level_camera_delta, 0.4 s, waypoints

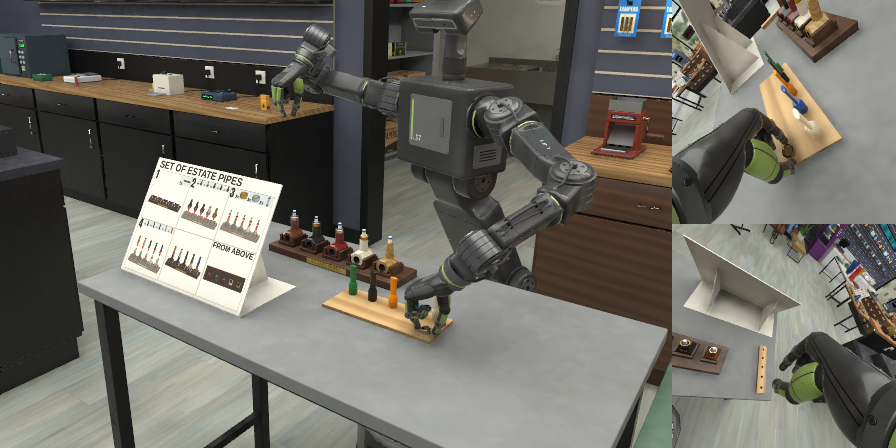R -132 289 1750, 0 100 0, -83 0 -56, 6, tips 15 32 124, 15 62 125, 7 44 74, -10 40 66, -21 39 59. L 188 619 1121, 0 100 0, 81 0 -59, 14, tips 15 -26 124, 15 -67 125, 7 -43 73, -10 -40 65, -21 -39 59. Base. Camera 642, 0 34 94, 100 -1 0

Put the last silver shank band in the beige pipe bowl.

R500500500500500500499t500500500i500500500m500500500r500500500l500500500 L500501500500500500494t499495500i500504500m499500501r500500501l500500500 B500500500
